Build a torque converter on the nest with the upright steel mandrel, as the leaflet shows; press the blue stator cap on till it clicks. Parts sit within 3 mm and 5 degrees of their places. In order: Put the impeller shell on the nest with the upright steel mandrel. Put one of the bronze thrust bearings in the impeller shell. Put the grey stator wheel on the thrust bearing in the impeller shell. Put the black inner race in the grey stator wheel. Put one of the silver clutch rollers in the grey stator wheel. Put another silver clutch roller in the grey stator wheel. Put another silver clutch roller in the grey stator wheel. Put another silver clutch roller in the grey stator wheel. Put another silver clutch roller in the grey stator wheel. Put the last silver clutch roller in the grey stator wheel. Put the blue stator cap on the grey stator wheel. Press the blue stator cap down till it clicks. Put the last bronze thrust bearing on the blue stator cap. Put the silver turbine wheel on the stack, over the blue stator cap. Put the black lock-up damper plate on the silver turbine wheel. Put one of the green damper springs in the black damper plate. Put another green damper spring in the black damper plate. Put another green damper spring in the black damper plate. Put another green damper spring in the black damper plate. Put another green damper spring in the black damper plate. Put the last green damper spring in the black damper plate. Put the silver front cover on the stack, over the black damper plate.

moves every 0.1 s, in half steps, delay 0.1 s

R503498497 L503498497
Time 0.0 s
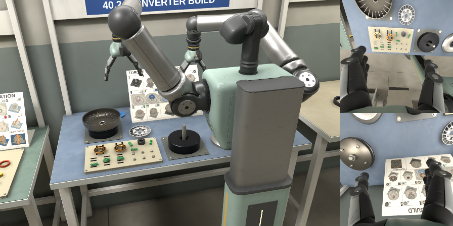C528 R531644624500600500402500482126t500425645i523574647m500574647r477574647e595566580 L450614555500600500598500518126t500576645i523426647m500426647r477426647e468546481

B500502500
B500509500
B499518501
B499526502
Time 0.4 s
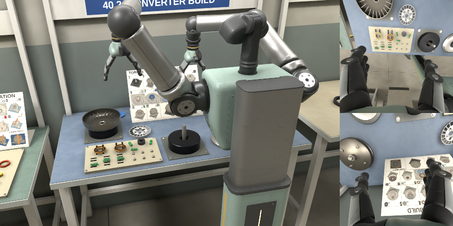C528 R529644624500600500402500482126t500425645i523574647m500574647r477574647e590566579 L448614554500600500598500518126t500576645i523426647m500426647r477426647e464546480

B499534502
B499541502
B498548503
B498553503
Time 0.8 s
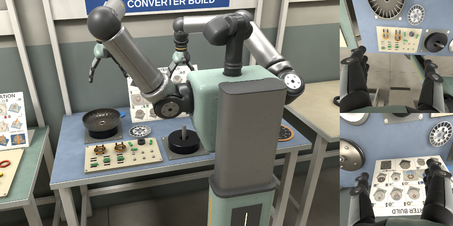C528 R513644620500600500402500481126t500425645i523574647m500574647r477574647e578566576 L432614550500600500598500518126t500576645i523426647m500426647r477426647e453546477

B498557503
B498559503
B498561504
B498561504
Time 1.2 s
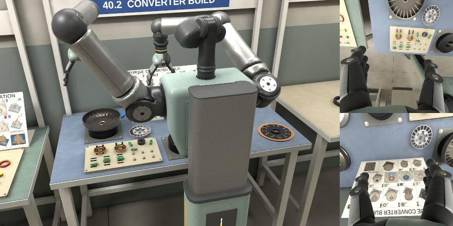C528 R487644614500600500402500480126t500425645i523574647m500574647r477574647e554566571 L407614543500600500598500519126t500576645i523426647m500426647r477426647e429546470

B498559503
B498556503
B498552503
B498549503
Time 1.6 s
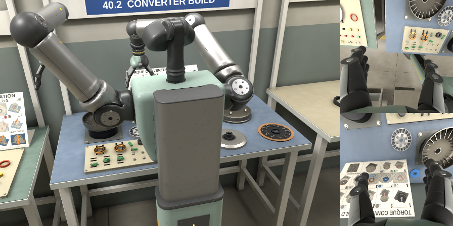C528 R457644606500600500402500479126t500425645i523574647m500574647r477574647e522566564 L379614535500600500598500521126t500576645i523426647m500426647r477426647e398546461

B499542502
B499534502
B499527502
B499519501
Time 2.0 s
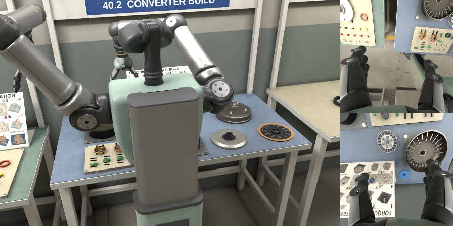C528 R442644602500600500402500479126t500425645i523574647m500574647r477574647e509566561 L363615530501600500598499521126t500576645i523426647m500426647r477426647e386546457

B500509500
hold
hold
hold
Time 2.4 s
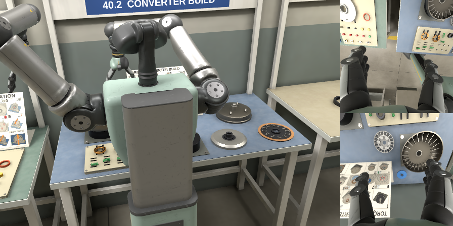C528 R439644602500600500402500478126t500425645i523574647m500574647r477574647e504566559 L361614529500600500598500521126t500576645i523426647m500426647r477426647e381545456

hold
hold
hold
hold
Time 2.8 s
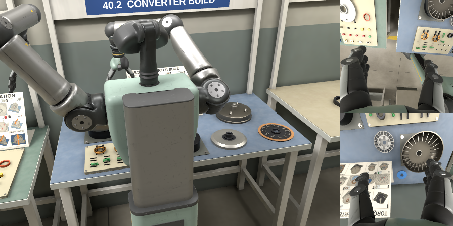C528 R439644602500600500402500479126t500425645i523574647m500574647r477574647e504566559 L360614529500600500598500521126t500576645i523426647m500426647r477426647e381546456

hold
hold
hold
L499500496501500499500
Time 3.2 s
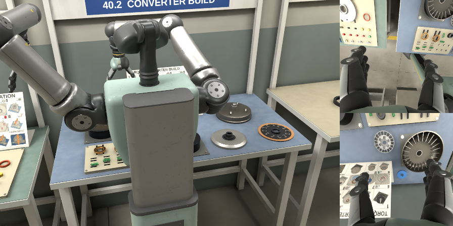C528 R439644602500600500402500479126t500425645i523574647m500574647r477574647e504566559 L361614530500600500598500521126t500576645i523426647m500426647r477426647e381546456

L496500493503500497500
L496502490506498497500
L495502488506498497500
L493504487507498496500e492512480
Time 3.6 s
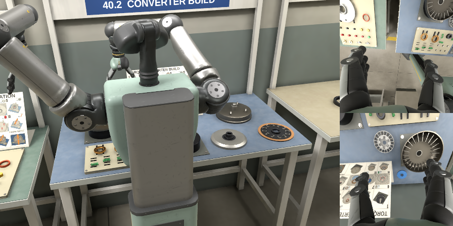C528 R439644602500600500402500479126t500425645i523574647m500574647r477574647e504566559 L359615528502600503598497522126t500576645i523426647m500426647r477426647e379547454

L492506486509498495500e491514473
L492508486510500493500e487520468
L491510484512500492500e482526465
L491514484513498491500e480532461
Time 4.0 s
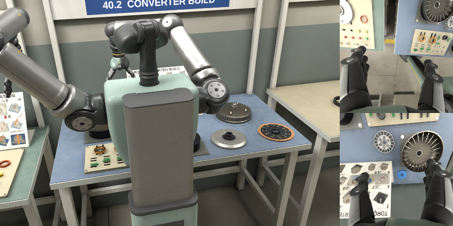C528 R439644602500600500402500479126t500425645i523574647m500574647r477574647e504566559 L357617525508599511597490522126t500576645i523426647m500426647r477426647e376552445

L492516486515500489500e479536459
L495520488516500488500e478542461
L499522493517502489500e476546462
L502524496519504488500e475550461
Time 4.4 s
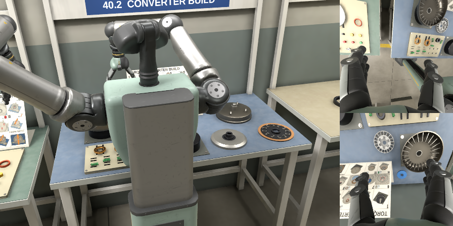C528 R439644602500600500402500479126t500425645i523574647m500574647r477574647e504566559 L355621524515596521596480521126t500576645i523426647m500426647r477426647e373559438

L506524497519504485500
L510526505519504485500
L515528511522506485500
L522528515521508484500
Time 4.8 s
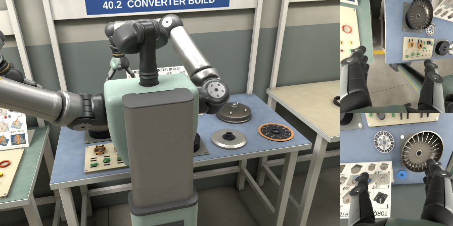C528 R439644602500600500402500479126t500425645i523574647m500574647r477574647e504566559 L356627525527590534593467513126t500576645i523426647m500426647r477426647e367571429

L527528521521510484500
L533530527519510482500e465574491
L537528531518508481500e462578503
L544532536514508479500e458580514
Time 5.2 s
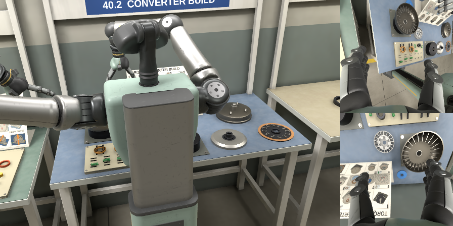C528 R439644602500600500402500479126t500425645i523574647m500574647r477574647e504566559 L362633530541579545589454501126t500576645i523426647m500426647r477426647e360587425

L549532539508508479500e457576524
L555534539502506479500e459570535
L562534541497506479500e457568548
L566534540492508480500e459562562
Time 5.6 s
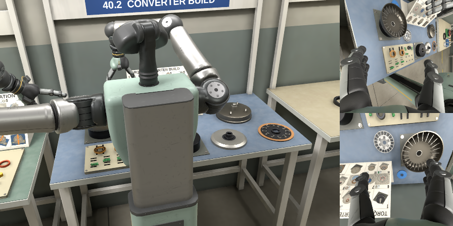C528 R439644602500600500402500479126t500425645i523574647m500574647r477574647e504566559 L373641539556569546580440494126t500576645i523426647m500426647r477426647e351603430

L573534539488510484500e461550573
L575530537485510489500e466536578
L572526531485510495500e470526579
L573524526483510499500e475518585
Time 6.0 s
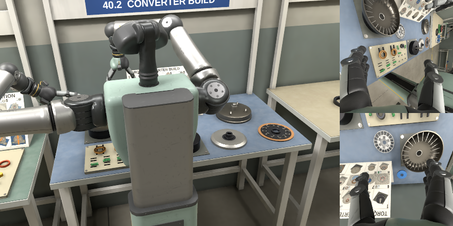C528 R439644602500600500402500479126t500425645i523574647m500574647r477574647e504566559 L391649548567567533572431495126t500576645i523426647m500426647r477426647e342616449

L570518523481510503500
L564520517483510508500
L555520512482510513500e492482580
L548518508482508516500e495470578
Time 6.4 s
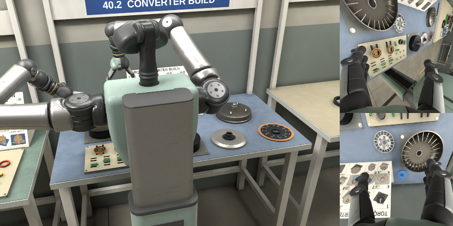C528 R439644602500600500402500478126t500425645i523574647m500574647r477574647e504566559 L403653552566572520574433498126t500576645i523426647m500426647r477426647e339616463

L538514506484506521500e503454574
L527514503486504523500e507452564
L516512499486500526500e509452557
L507512496487498528500e515446552
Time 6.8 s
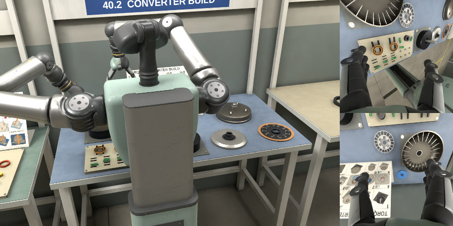C528 R439644602500600500402500479126t500425645i523574647m500574647r477574647e504566559 L409657553554584508584446503126t500576645i523426647m500426647r477426647e339607478

L500508497490498528500e516444545
L493506495490496528500e518446538
L486504497493494528500e523442531
L480500496495494527500e523446525
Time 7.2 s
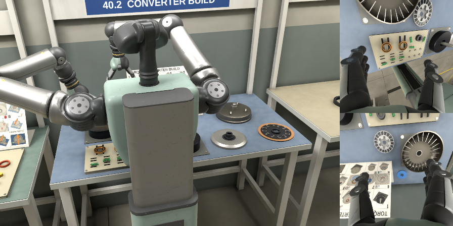C528 R439644602500600500402500478126t500425645i523574647m500574647r477574647e504566559 L408660553535594502593465509126t500576645i523426647m500426647r477426647e342596488

L478496496495494527500e522448521
L478496496496492525500e523450517
L476494495498492524500e522456512
L476492495499492520500e519466509
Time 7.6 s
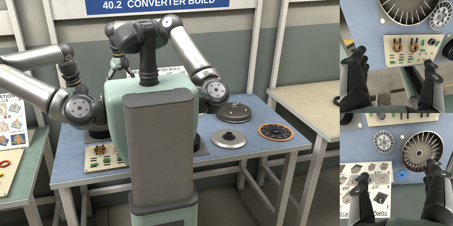C528 R439644602500600500402500479126t500425645i523574647m500574647r477574647e504566559 L402660552517599500597484515126t500576645i523426647m500426647r477426647e347584492

L478492496499494517500e518468505
L480492496501494516500e518470505
L485492498499494514500e515474505
L489492497498496510500e513480505
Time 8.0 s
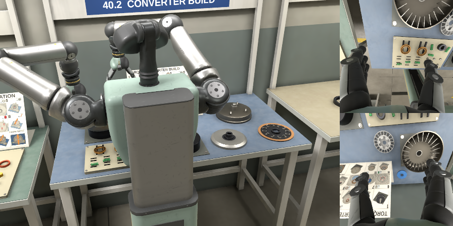C528 R439644602500600500402500479126t500425645i523574647m500574647r477574647e504566559 L397659552504600500598496521126t500576645i523426647m500426647r477426647e351577492

L493494495500498506500e508488503
L497496497501498504500
hold
hold
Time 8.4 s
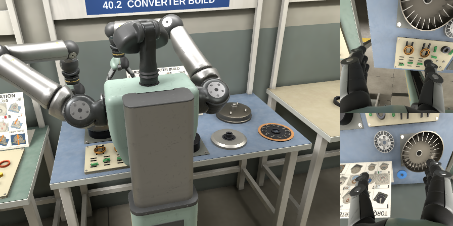C528 R439644602500600500402500478126t500425645i523574647m500574647r477574647e504566559 L395658552500600500597500523126t500576645i523426647m500426647r477426647e353574492

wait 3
L504496496
hold
hold
R502502496 L501498504
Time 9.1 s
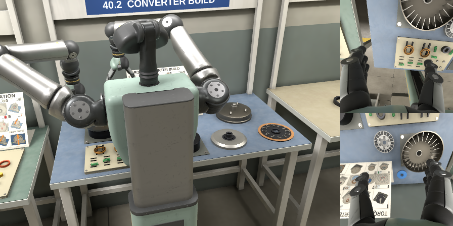C528 R439644602500600500402500479126t500425645i523574647m500574647r477574647e504566559 L395658551500600500597500523126t500576645i523426647m500426647r477426647e353574492

R496518490t500503500i500496500m500496500r500496500 L494502532t500496500i500504500m500504500r500504500
R491536481t500507500i500493500m500493500r500493500 L485506563t500493500i500507500m500508500r500508500
R485554478t500510500i500490500m500490500r500490500 L476506587500502500500t500490500i500510500m500510500r500510500
R482566481t500510500i500490500m500490500r500490500 L476508595t500489500i500510500m500510500r500510500e534490567
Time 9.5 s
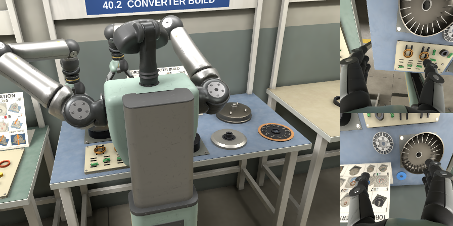C528 R438648600500600500402500478124t500428645i523569647m500569647r477569647e504568561 L393658558500600500597500523124t500572645i523430647m500430647r477430647e355573497

R482572486t500509499i500490499m500490499r500490499 L476514598t500491500i500511500m500510500r500510500
R486572497t500507499i500490499m500490499r500490499 L476522595t500493500i500511500m500510500r500510500
R490564509t500506500i500490500m500490500r500490500 L480540581t500494500i500511500m500511500r500511500
R494552517t500506500i500489500m500489500r500489500 L484554566t500494500i500511500m500511500r500511500
